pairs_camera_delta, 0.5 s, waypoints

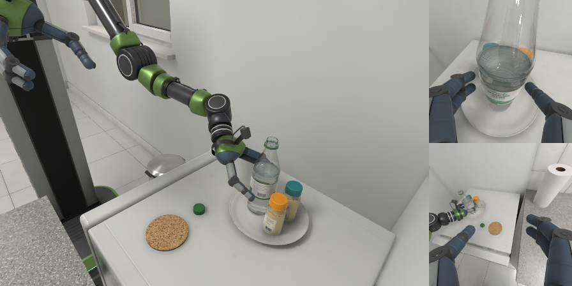R -253 -122 399, 66 75 3, -47 45 -76, 88, tips 0 -53 146, 12 52 147, -12 52 147. L 114 101 615, 66 73 -17, -62 40 -67, 85, tips 0 51 146, 12 -51 147, -12 -51 147. Camera 495, 5 -84 -53

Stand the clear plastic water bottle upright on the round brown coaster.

R: position x=+0 y=+0 z=+0 grip=-1 thumb thumb_x=+0 thumb_y=+0 thumb_z=+0 index index_x=+0 index_y=+0 index_z=+0 middle middle_x=+0 middle_y=+0 middle_z=+0 | L: position x=+0 y=+0 z=+0 grip=-14 thumb thumb_x=+0 thumb_y=-6 thumb_z=+0 index index_x=+0 index_y=+9 index_z=+0 middle middle_x=+0 middle_y=+9 middle_z=+0
